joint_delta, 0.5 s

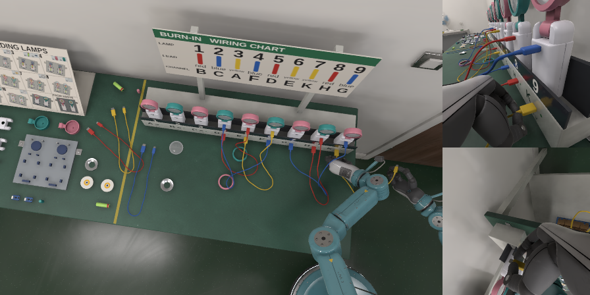R joints 32 3 -33 79 58 -25 148, 613 56 133, 67 60 44, 19 43 -88, 1, tips 18 34 106, 18 57 108, 7 44 67. L joints 59 18 -66 68 5 -92 147, 641 240 28, 56 0 -83, 0 -100 0, 0, tips 18 -38 105, 19 -51 107, 7 -44 63. Torso joints 299. Base. Camera 290 642 1357, 24 3 -97, 14 -99 1

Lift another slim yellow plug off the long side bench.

R501500499498503501498499t500502499i500497498m500500500 L486504493507464524537500t502489495i502511493m500500499 B500500500
